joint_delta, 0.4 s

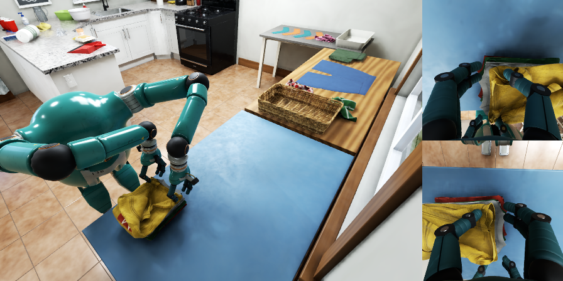R joints 136 18 -92 99 108 -77 8, 340 109 867, 2 -13 -99, -11 99 -13, 37, tips 0 -28 145, 12 27 146, -12 27 146. L joints 127 65 -100 108 -75 65 -19, 497 126 868, 2 -12 -99, 11 -99 12, 38, tips 0 28 145, 12 -26 147, -12 -27 146. Torso joints 387. Base. Camera 924 -130 1574, -52 54 -66, 74 68 -3

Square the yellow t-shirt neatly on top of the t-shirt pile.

R508505510499508491497500t500500500i500500500m500500500 L501502501500502502498499t500500500i500500500m500499500 B500500500
